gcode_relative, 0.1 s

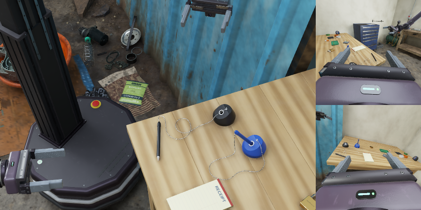R 444 -396 209, 74 67 -7, 65 -68 34, 110. L 483 196 232, 31 -95 -7, -95 -31 -4, 110. Camera 1032 -713 1223, -39 47 -79, 81 58 -5

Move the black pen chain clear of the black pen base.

T1 G91 G1 X0.0 Y0.0 Z0.1
T2 G91 G1 X-0.1 Y0.2 Z0.3
